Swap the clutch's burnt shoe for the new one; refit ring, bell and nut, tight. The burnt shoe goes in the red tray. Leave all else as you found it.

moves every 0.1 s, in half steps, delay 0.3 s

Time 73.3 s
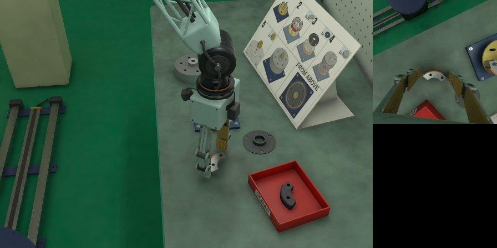C543 R510745474500600500547500588097e443563471

hold
R500500500498502499472
hold
R499500502500500500500
R500500500
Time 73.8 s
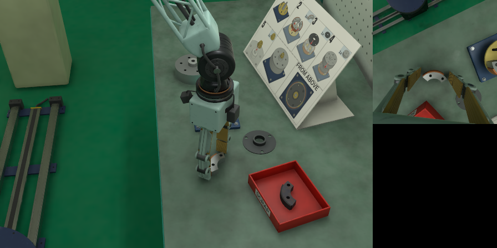C543 R510746474500600500548500588097e444563471

hold
hold
hold
hold
R500478509500496500500
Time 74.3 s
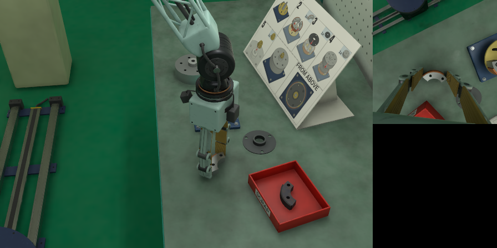C543 R510746474500600500548500588082e444563471

R497454521500490500500
R493432544500482500500
R492428567499474502500
R491426580499468502500
R489428584499466502500
R488434585501464503500
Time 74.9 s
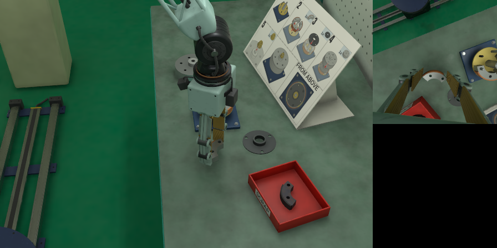C543 R509734482501600500536500593082e437555477

R490440591502464501500
R488446594502462501500
R488454594502460501500
R489478588501464503500
R492504574502470501500
